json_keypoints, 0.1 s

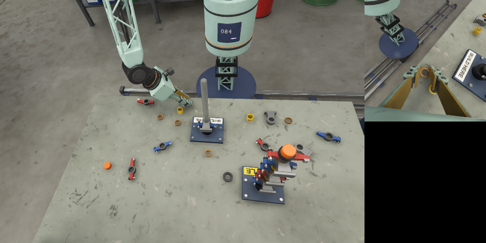R 541 -202 30, -25 43 -87, 87 50 0, 31. Camera 1156 -19 837, -51 -19 -84, -14 98 -14
{"arm": {"points": [571.5, -254.0, 134.2, 519.5, -214.6, 30.4, 563.3, -189.4, 30.3]}}

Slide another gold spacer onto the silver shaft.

{"arm": {"points": [571.4, -254.0, 146.7, 532.8, -207.0, 42.8, 550.1, -197.1, 42.8]}}
